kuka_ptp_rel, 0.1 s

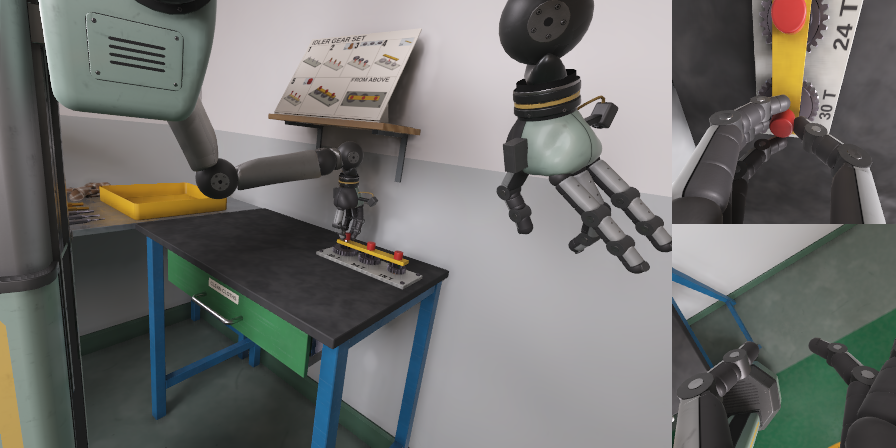R joints 119 87 -115 127 -73 -14 -137, 477 -426 1066, 42 -3 -91, -9 -100 -1, 50, tips 0 -35 145, 23 102 129, 0 33 147, -23 103 129. L joints 19 -1 -4 89 -12 -102 34, 591 193 864, 12 3 -99, -94 -32 -12, 19, tips 0 17 145, 23 -4 146, 0 -20 148, -23 -2 146. Torso joints 815. Base. Camera 36 -644 1153, 51 82 -25, 86 -49 11

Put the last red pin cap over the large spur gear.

R: GRIP(49.8)
L: PTP_REL {A1 -0.05, A2 0.04, A3 -0.04, A4 -0.14, A5 0.01, A6 0.20, A7 0.03}
L: GRIP(3.8)
